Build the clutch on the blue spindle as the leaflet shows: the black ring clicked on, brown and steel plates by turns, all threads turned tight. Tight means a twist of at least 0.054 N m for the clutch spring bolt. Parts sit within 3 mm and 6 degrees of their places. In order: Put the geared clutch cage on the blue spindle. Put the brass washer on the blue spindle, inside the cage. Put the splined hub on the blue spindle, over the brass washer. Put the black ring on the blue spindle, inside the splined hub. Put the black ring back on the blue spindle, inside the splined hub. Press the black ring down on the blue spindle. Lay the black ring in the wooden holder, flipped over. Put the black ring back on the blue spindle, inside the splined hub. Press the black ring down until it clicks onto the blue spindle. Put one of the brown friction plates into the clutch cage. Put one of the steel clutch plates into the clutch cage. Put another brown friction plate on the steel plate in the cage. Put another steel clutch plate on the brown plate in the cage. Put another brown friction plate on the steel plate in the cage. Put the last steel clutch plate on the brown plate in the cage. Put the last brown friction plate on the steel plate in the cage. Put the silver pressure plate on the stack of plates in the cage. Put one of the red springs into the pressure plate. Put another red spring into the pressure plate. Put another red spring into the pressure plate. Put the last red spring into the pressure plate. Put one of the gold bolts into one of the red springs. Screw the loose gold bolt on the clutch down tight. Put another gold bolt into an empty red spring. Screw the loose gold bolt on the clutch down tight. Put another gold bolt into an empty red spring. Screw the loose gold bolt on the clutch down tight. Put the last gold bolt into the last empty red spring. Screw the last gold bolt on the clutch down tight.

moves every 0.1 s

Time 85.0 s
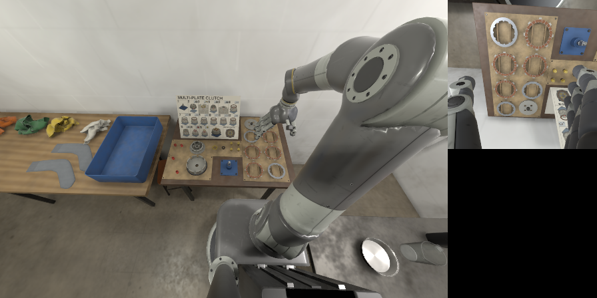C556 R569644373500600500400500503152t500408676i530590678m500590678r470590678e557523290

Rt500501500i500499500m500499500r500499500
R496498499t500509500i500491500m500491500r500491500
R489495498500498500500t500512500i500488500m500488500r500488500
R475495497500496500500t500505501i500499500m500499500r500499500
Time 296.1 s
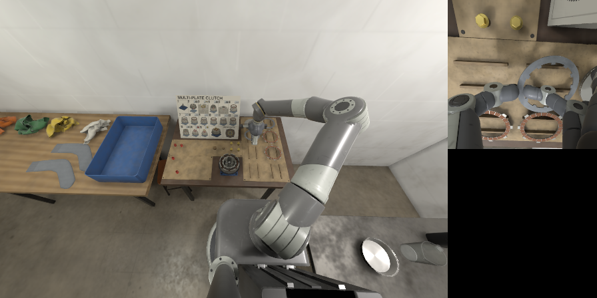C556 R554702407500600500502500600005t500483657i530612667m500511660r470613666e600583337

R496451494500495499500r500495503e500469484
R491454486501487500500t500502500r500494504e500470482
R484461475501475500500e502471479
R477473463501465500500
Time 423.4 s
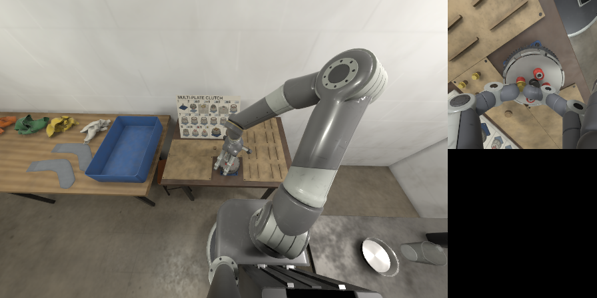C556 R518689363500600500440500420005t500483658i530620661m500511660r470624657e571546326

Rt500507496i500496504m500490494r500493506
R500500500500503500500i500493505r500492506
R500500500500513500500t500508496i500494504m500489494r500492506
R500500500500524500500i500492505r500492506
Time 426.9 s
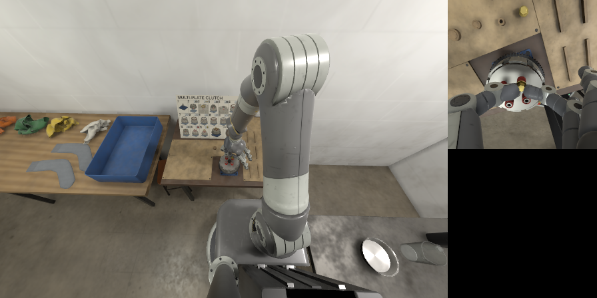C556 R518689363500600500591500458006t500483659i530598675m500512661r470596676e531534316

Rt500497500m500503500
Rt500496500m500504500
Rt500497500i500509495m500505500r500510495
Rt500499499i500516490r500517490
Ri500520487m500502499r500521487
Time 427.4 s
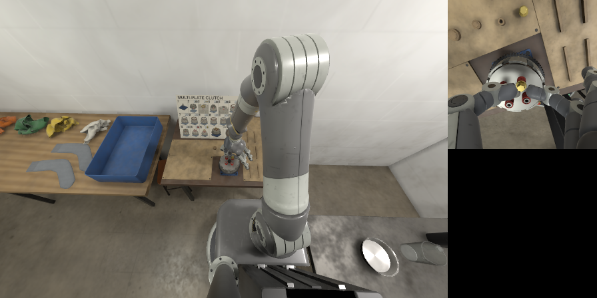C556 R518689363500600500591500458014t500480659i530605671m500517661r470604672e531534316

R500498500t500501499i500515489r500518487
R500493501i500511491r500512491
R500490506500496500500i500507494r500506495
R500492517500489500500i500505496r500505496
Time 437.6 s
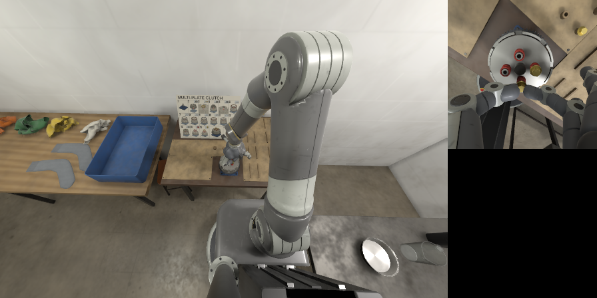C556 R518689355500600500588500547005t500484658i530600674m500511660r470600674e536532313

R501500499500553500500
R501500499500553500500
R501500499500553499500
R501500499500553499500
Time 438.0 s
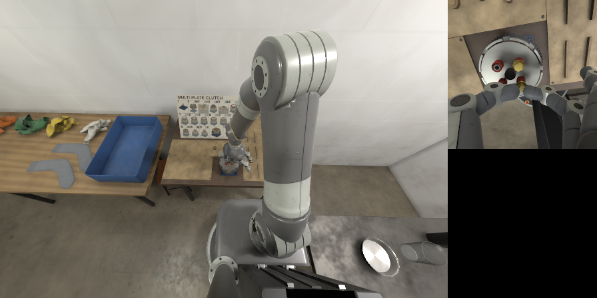C556 R518689355500600500594500466005t500484658i530600674m500511660r470600674e529532311

R500500499500550500500
R500500499500545500500e490500497
R500500499500536500500
R500500500500526500500
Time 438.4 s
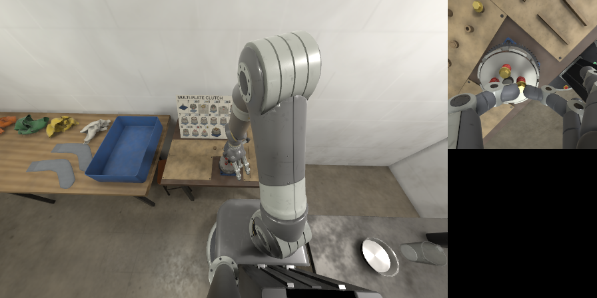C556 R517689354500600500551500414005t500484658i530600674m500511660r470600674e524532309

R500500500500514500500
hold
hold
R500499500t500503499m500496498
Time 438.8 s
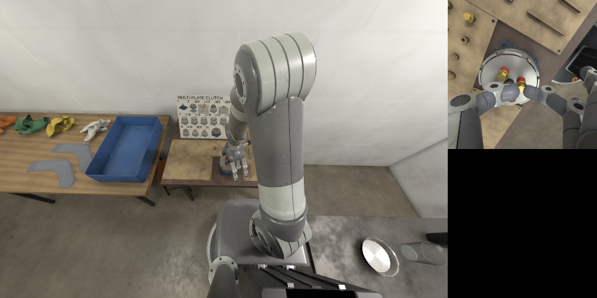C556 R517689354500600500540500408005t500484658i530600674m500511660r470600674e523532309

R500498500500499500500t500501499m500499499
R500497500500493500500t500499500m500501500
R500497500500484500500t500497500m500502500
R501498500500472500500t500496500m500504500
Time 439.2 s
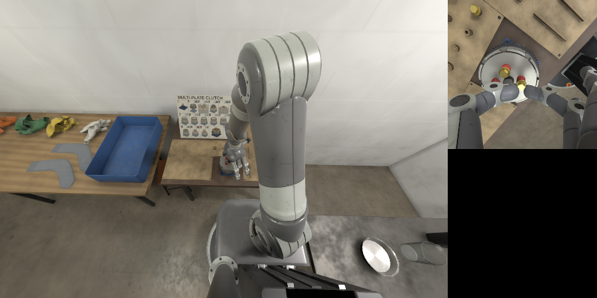C556 R517688354500600500556500417007t500482658i530600674m500513660r470600674e524532308

R501499500500461500500t500498500i500511494m500505500r500511494
R501499500500452500500i500518489r500516490
R500500501500447500500i500519488r500516490
R500500501500445500500i500514490r500514490
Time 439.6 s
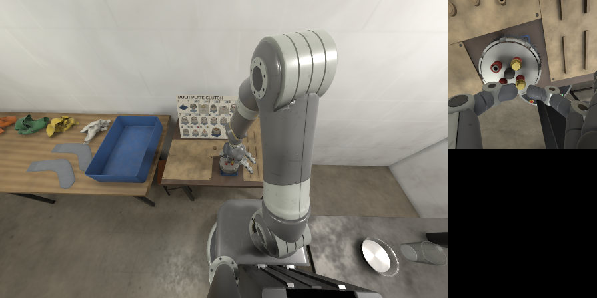C556 R518688355500600500598500478013t500481658i530618662m500517660r470616664e529531310

R500500501500445500500i500508493r500510492
R500500501500445500500
R500500500500445500500i500503497r500504497e519501506
R500500500500446500500i500503497
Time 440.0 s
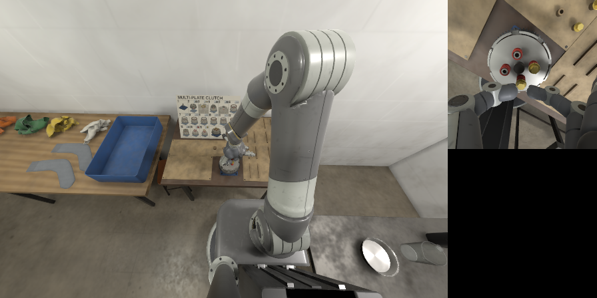C556 R518688355500600501580499559013t500481658i530620661m500517660r470624657e537532312

R500500501499446500500i500503497
R499500501499445500500i500503497
R499500500500446500500i500503497
R499500500500446500500i500503497
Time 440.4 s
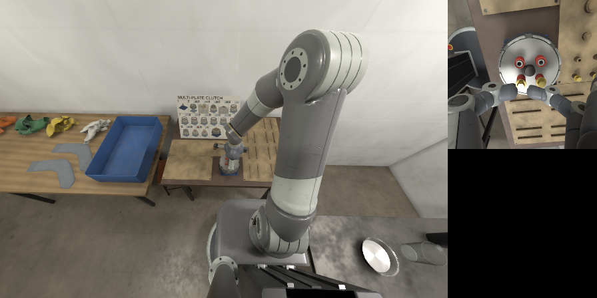C556 R517688355500600500509500600013t500481658i530618663m500517660r470625657e543533314

R499500499500445500500
R500500499500445500500i500503497
R500500499500445500500i500504497
R499500500500446500500e521506506
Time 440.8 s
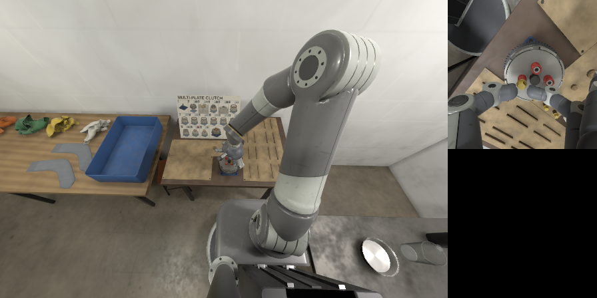C556 R517688355500600501430500572013t500481658i530617663m500517660r470625657e550534316

R499500500500445500500
R500500499500445500500i500505496
R500500498500446500500i500505496
R500500499500447500500i500504496
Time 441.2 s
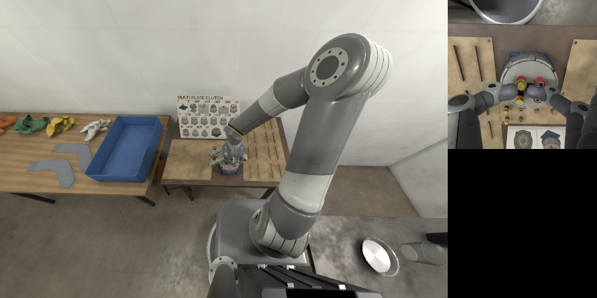C556 R517687355500600500400500496013t500481658i530623659m500517660r470625657e559536318

R501500500500448499500
R500501500500450500500i500503497
R500502499500453500500i500503497
R501502499500461500500
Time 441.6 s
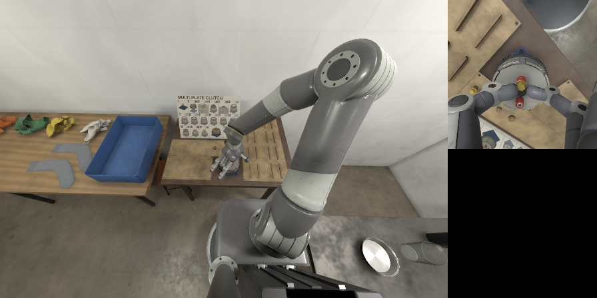C556 R517688354500600500430500429013t500481658i530621660m500517660r470625657e566540320

R500502500500472500500
R500501500500485500500
Ri500503497
R500500500
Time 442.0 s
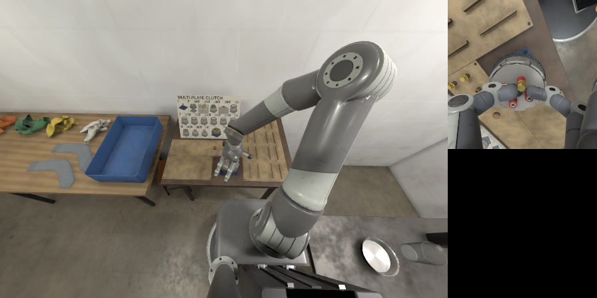C556 R517688354500600500445500416013t500481658i530620661m500517660r470625657e568541321

hold
Rt500504500i500505496m500496500
Rt500505500m500495500
Rt500505500m500495500
Rt500504500m500495500
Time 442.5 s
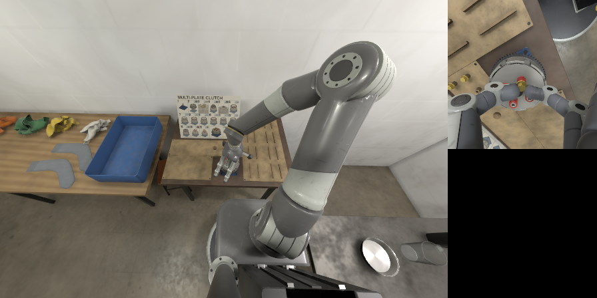C556 R517688354500600500445500417006t500484659i530622659m500513660r470625657e568541321

Rt500499499m500495500
Rt500501499m500498499
Rt500503497i500499501m500496496r500496503
Ri500495504r500493506
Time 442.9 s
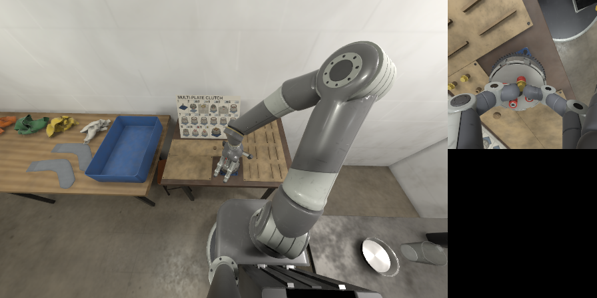C556 R517688354500600500445500417005t500484658i530623659m500511661r470624658e568541321

R500500500500501500500t500505498i500492506m500495497r500493506
R500500500500509500500t500504498i500492506r500492506
R500499500500520500500i500492506r500492506
R499500500500532500500i500492505r500492506e493497499
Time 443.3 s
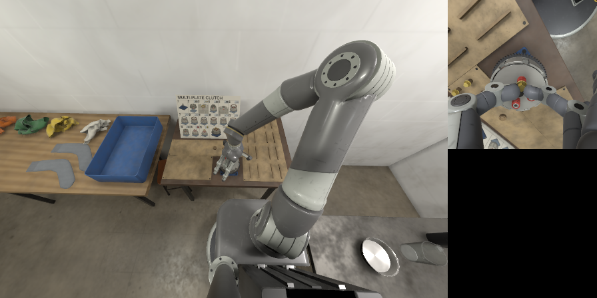C556 R517688354500600500433500426005t500484658i530614666m500512660r470614665e566540321

R499500500500542500500i500492505m500494497r500492505
R500500500500548500500
R500500501500552500500i500494503r500495503
R500500501500554500500i500494503r500495503
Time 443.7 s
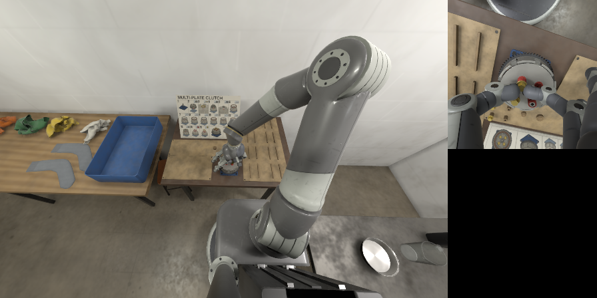C556 R517689355500600500401500489005t500484658i530605671m500512660r470606671e560538320

R500500501500554500500
R500500501500554500500
R501500501500554500500
R501500501500554500500
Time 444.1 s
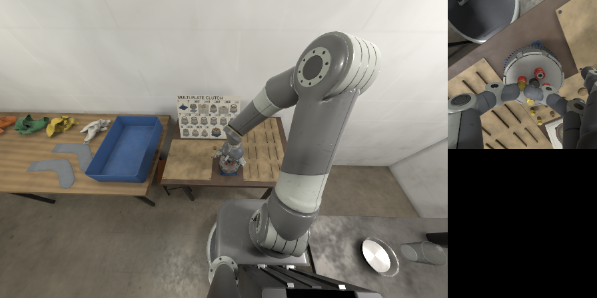C556 R517689355500600500425500566005t500484658i530601673m500512660r470602673e552535318

R501500501500554500500i500499501r500498501
R501500500500554500500e488497496
R501500500500554500500
R502500500500554500500
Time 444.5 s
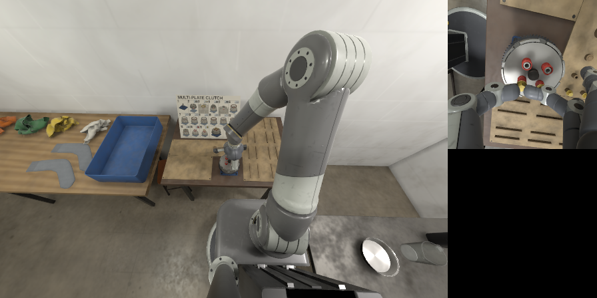C556 R517689355500600500499500600005t500484658i530600674m500512660r470601674e545534316

R502500500500554500500
R502500500501554500500
R502500499501554500500
R501500499500554500500
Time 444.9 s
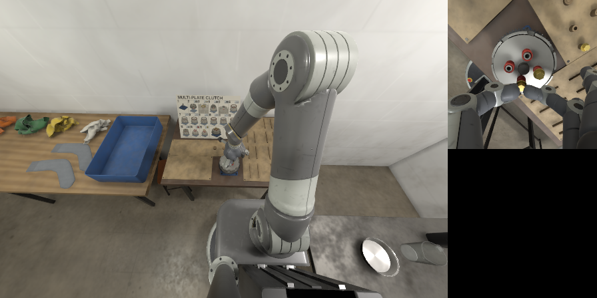C556 R518689355500600500574500567005t500484658i530600674m500512660r470601674e538532313

R501500499500554500500
R501500499500554500500
R501500499500554500500
R500500499500553500500e487500496
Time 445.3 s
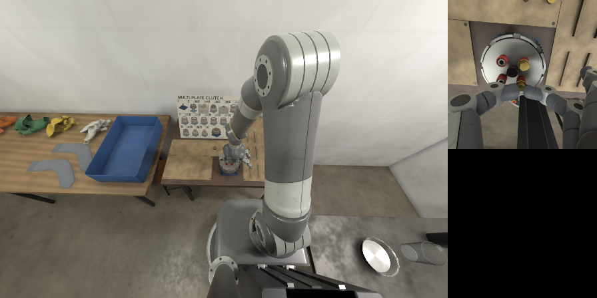C556 R518689355500600500599500489005t500484658i530600674m500511660r470601674e531532311

R500500499500553500500
R500500499500551500500
R500500499500546500500
R500500499500537500500
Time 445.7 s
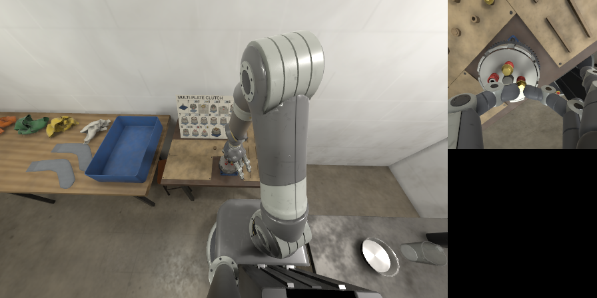C556 R517689354500600500563501422005t500484658i530600674m500511660r470601674e525532309

R500500500500527500500
R500500500500515500500
R501500500500505500500
hold
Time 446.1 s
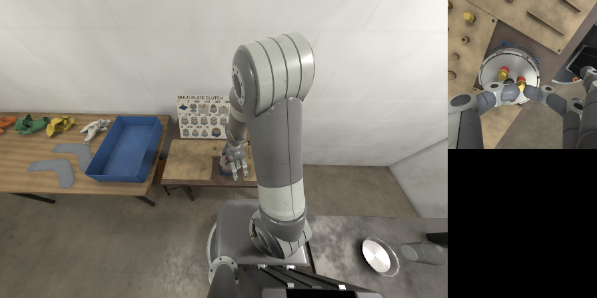C556 R517689354500600500540501408005t500484658i530600674m500511660r470601674e522532308

hold
Rt500502499m500497498
R501499500500498500500t500501500m500499500
R501498500500492500500t500499500m500501500
R500497500500484500500t500497500m500503500
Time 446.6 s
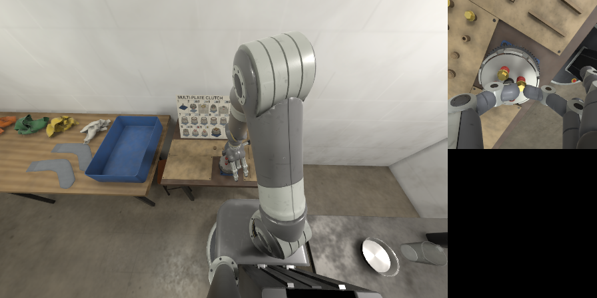C556 R518688354500600500544500410005t500483659i530600674m500511660r470601674e523532308

R500498500500472500500t500495500m500505500
R501499500500460499500t500497500i500506497m500505500r500506497
R501499501500452500500t500499499i500515491r500514491e516499505
R500499501500447500500i500516490r500516490
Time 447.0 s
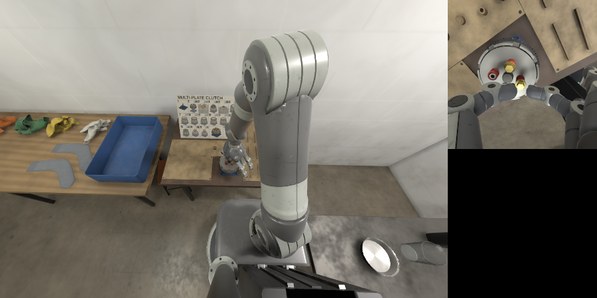C556 R518688354500600500586500449013t500480659i530606671m500516660r470606671e528531309

R500500501500446500500i500513491r500514490
R500500501499445500500i500509492r500511491
R500500501500445500500i500506495r500505495e519501506
R500500500500445500500i500505496r500505496
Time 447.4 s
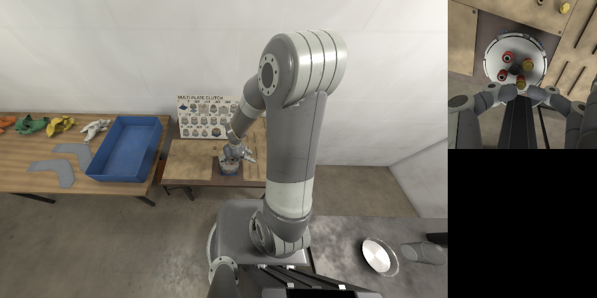C556 R518688355500600500595500531014t500480658i530619662m500517660r470619662e535531311

R500500500500445500500
R499500501500446500500i500504496
R499500500499446500500r500505496
R499500500499445500500i500504496
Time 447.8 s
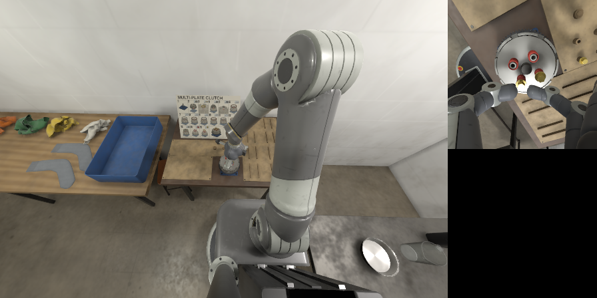C556 R517688355500600500540500592014t500480658i530621660m500517660r470622659e541532313

R500500500500445500500
R500500500500445500500
R499500499500445500500e520505506
R499500500500446500500
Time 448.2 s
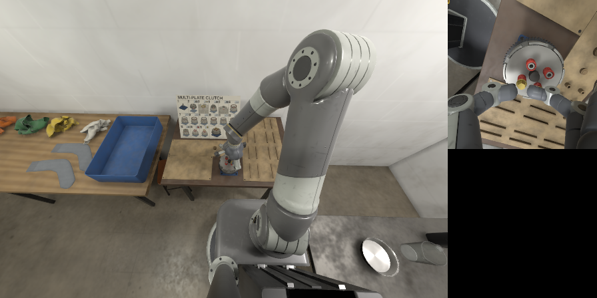C556 R517688355500600500456500590014t500480658i530621660m500517660r470625657e549534316

R500500500500446500500
R500500499499446500500i500505496
R499500499499445500500
R500500499500445500500i500503497
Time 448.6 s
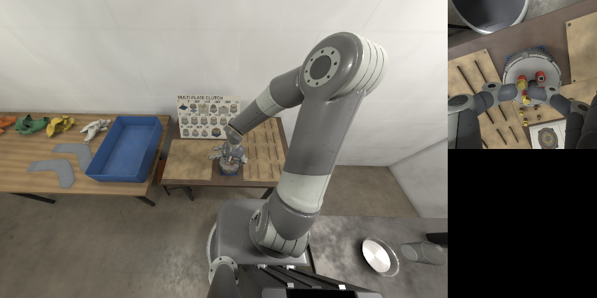C556 R517688355500600500404500526014t500480658i530624657m500517660r470625657e557536318

R500500499500446500500
R500500499500448500500
R501501499500450500500
R501502499500453500500
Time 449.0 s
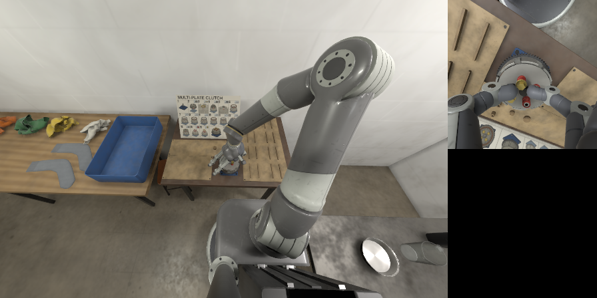C556 R517688354500600500414500448014t500480658i530625656m500517660r470625657e564539320

R500503499500462500500e514508506
R500502500500472500500
R500501500500485500500
R500500500
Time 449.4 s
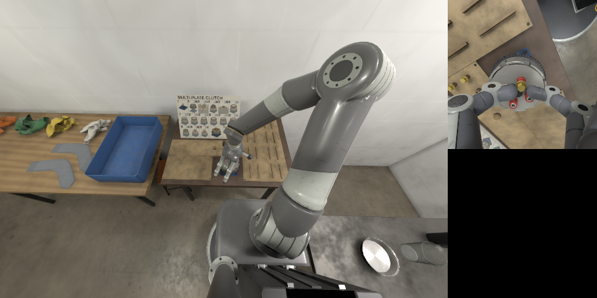C556 R517689354500600500445500416014t500480658i530625656m500517660r470625657e568541322

R500500500500500500500
hold
Rt500503500m500496500
Rt500505500m500495500
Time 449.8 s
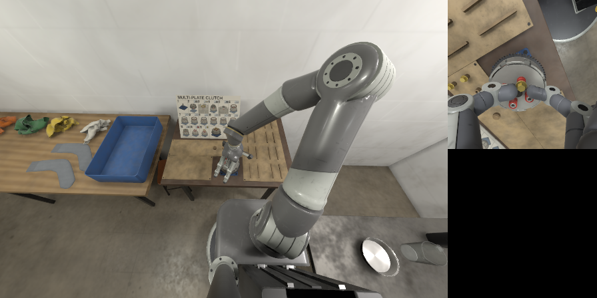C556 R517689354500600500445500416013t500481658i530625656m500516660r470625657e568541322

Rm500495500
Rt500504500m500495500
Rt500499500m500495500
Rt500500499i500499501m500498499
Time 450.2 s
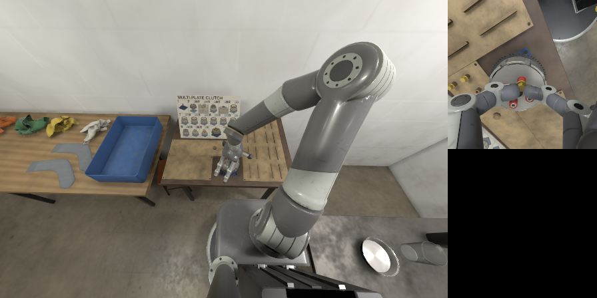C556 R517689354500600500445500416005t500484658i530625656m500512661r470625657e568541322

Rt500502498i500496504m500496497r500496503
Rt500503498i500493506m500496496r500493506
R500500500500501500500t500504498i500493506m500495497r500493506
R500500500500509500500i500492506r500492506
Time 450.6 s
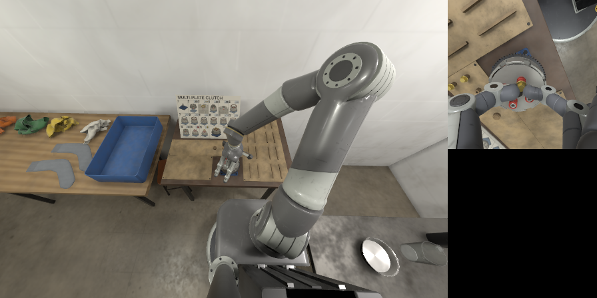C556 R517689354500600500445500417005t500483658i530619662m500511660r470619662e568541322

R500500500500520500500i500492506r500492506
R500500500500532500500i500492506r500492506
R500500501500542500500i500492505r500492505
R500500501500548500500i500493504r500492505
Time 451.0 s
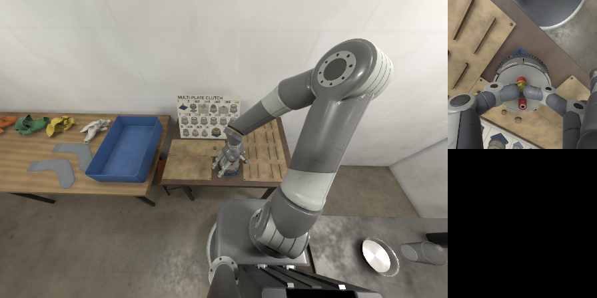C556 R517689354500600500413500451005t500484658i530610668m500511660r470610668e564539321

R500500501500552500500
R500500501500554500500i500494503r500494503
R500500501500554500500i500494503e485495496
R501500501500554500500
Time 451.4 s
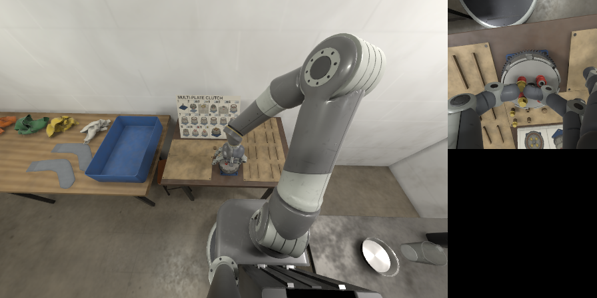C556 R517689355500600500405500530005t500484658i530602672m500512660r470602673e556536319

R501500501500554500500
R501500501500554500500m500494497r500499501
R501500501500555500500
R501500500500554500500
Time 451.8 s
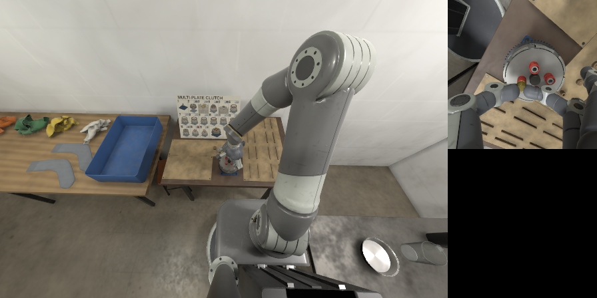C556 R517689355500600500459500591005t500484658i530600673m500512661r470601674e548534317

R502500500500554500500
R502500500500554500500
R501500500500553500500e487497496
R501500499500554500500
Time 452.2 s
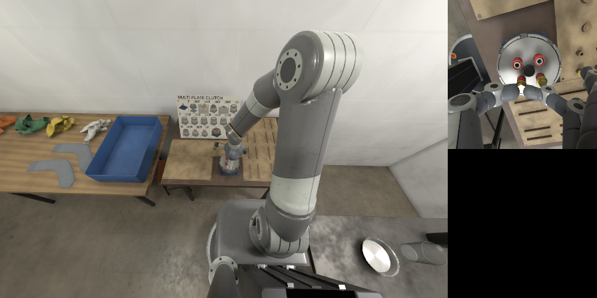C556 R517689355500600500540500592005t500484658i530600673m500511660r470600674e542533315

R501500499500554500500
R501500499500554500500
R501500499500554500500
R501500499500554500500
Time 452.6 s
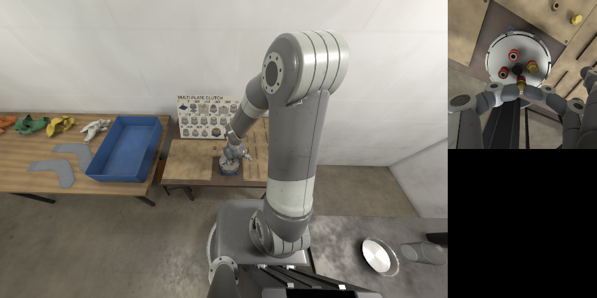C556 R518689355500600500595500531005t500483658i530600673m500511660r470600674e535532312

R501500499500554499500
R500500499500554499500e485500496
R500500499500553500500
R500500499500550500500
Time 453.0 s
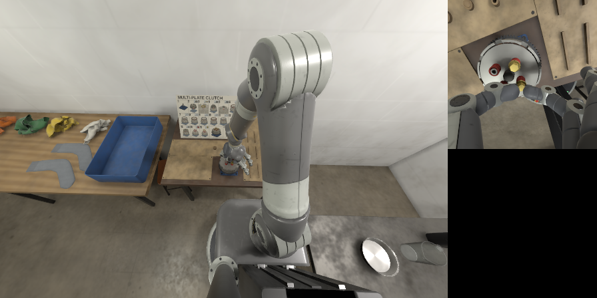C556 R518689354500600500587500450005t500483658i530600673m500511660r470600674e528532310

R500500500500546500500
R500500500500538500500
R500500500500528500500
R500500500500515500500
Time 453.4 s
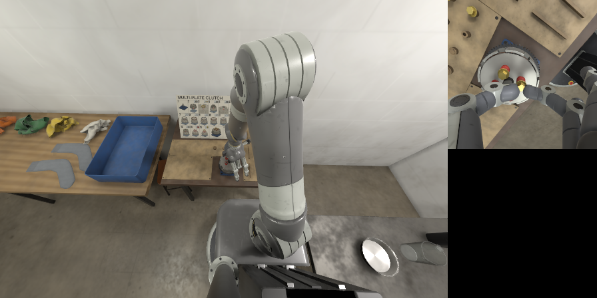C556 R517689354500600500544500410005t500483658i530600673m500511660r470600674e522532309

hold
hold
Rt500503499m500496498
R501499500500499500500t500501500m500498499
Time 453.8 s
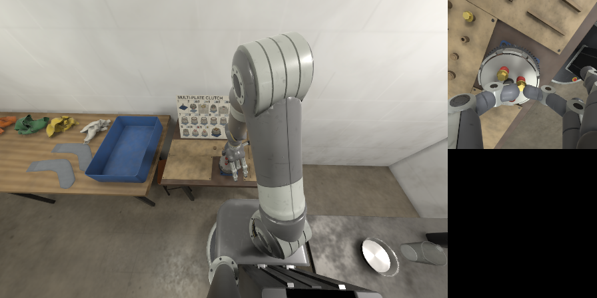C556 R517689354500600500540500408005t500483658i530600673m500511661r470600674e522532309

R501498500500493500500t500499500m500501500
R501498500500484500500t500498500m500502500
R500498500500472500500t500496500m500504500
R500499501500460500500t500497500i500507496m500506500r500507496
